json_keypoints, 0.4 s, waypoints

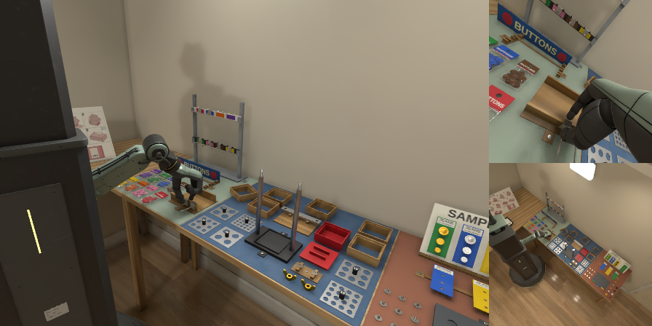R 7 -452 44, 0 1 -100, 12 -99 -1, 9, tips 19 36 148, 21 76 150, 8 52 89, -13 48 80. Base. Camera -827 -32 552, 72 -60 -36, -63 -78 4
{"arm": {"points": [7.3, -452.8, 164.4, 5.8, -437.7, 44.5, 9.2, -466.2, 44.3], "thumb": [19.3, 36.3, 148.5], "index": [20.7, 75.9, 149.7], "middle": [8.2, 52.4, 89.4], "ring": [-13.2, 48.3, 79.7]}, "base": [0.0, 0.0, 0.000]}

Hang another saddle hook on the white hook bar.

{"arm": {"points": [7.3, -453.1, 164.2, 5.8, -440.8, 44.3, 8.7, -464.4, 44.1], "thumb": [19.4, 40.4, 148.5], "index": [20.7, 72.9, 149.7], "middle": [8.0, 52.1, 89.2], "ring": [-13.3, 48.5, 79.0]}}
